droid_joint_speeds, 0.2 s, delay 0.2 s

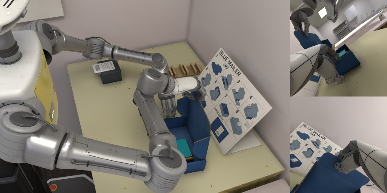R joints 68 28 -79 112 6 -93 96, 661 42 274, 46 1 -89, 89 1 46, 0, tips 18 44 133, 25 57 136, 6 58 135, -11 60 131. L joints 28 43 -31 91 113 -62 -73, 577 156 65, 2 -50 -87, -3 86 -50, 61, tips 12 -13 134, 25 -89 136, 7 -91 135, -11 -89 131. Torso joints 796. Base. Camera 328 -711 1074, 12 70 -71, 99 -16 1

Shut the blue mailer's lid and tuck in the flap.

[-0.06, -0.03, -0.44, -0.15, -0.93, -0.11, 0.36, 1.00, -0.004, -0.005, -0.002, -0.006, -0.022, -0.015, 0.000, 0.000, 0.000, 0.000, 0.000, 0.000, 0.00, -0.01, 0.00, -0.01, 0.00, 0.00, -0.01, 0.44, 0.000, 0.000, 0.000, 0.000, 0.000, 0.000, 0.000, 0.000, 0.000, 0.000, 0.000, 0.000, 0.006, 0.000, 0.000, 0.00]
